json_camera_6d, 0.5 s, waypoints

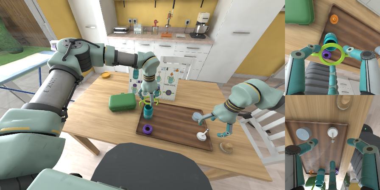R 363 159 502, -7 71 70, -64 50 -58, 86, tips 0 -51 146, 44 26 147, -44 26 147. L 43 28 591, 5 73 68, 75 -48 46, 66, tips 0 39 146, 37 -21 147, -36 -20 146. Base. Camera 609, 0 -73 -69
{"right": {"position": [0.363, 0.159, 0.502], "rotation": [0.765, 0.485, -0.423, -0.640, 0.504, -0.580], "gripper": 0.086, "thumb": [0.000, -0.051, 0.146], "index": [0.044, 0.026, 0.147], "middle": [-0.044, 0.026, 0.147]}, "left": {"position": [0.043, 0.028, 0.591], "rotation": [-0.659, -0.483, 0.577, 0.750, -0.477, 0.457], "gripper": 0.066, "thumb": [0.000, 0.039, 0.146], "index": [0.037, -0.021, 0.147], "middle": [-0.036, -0.020, 0.146]}, "base": [0.000, 0.000, 0.000]}

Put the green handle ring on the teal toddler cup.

{"right": {"position": [0.369, 0.171, 0.509], "rotation": [0.754, 0.453, -0.476, -0.657, 0.521, -0.545], "gripper": 0.086, "thumb": [0.000, -0.051, 0.146], "index": [0.044, 0.026, 0.147], "middle": [-0.045, 0.026, 0.146]}, "left": {"position": [0.042, 0.062, 0.623], "rotation": [-0.671, -0.508, 0.541, 0.742, -0.463, 0.485], "gripper": 0.051, "thumb": [0.000, 0.030, 0.145], "index": [0.025, -0.014, 0.144], "middle": [-0.025, -0.014, 0.144]}, "base": [0.000, 0.001, 0.000]}
